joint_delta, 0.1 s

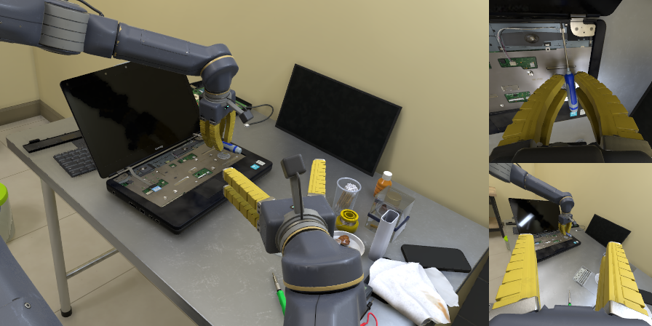R joints -2 63 -14 121 -51 24 -88, 508 -274 1038, 60 80 -7, 80 -59 10, 110. L joints 70 8 -85 42 -138 83 -65, 794 116 808, 19 4 -98, 96 19 19, 14. Camera 19 -612 1428, 65 53 -54, 68 -72 11

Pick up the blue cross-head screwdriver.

L497539503621439570651495
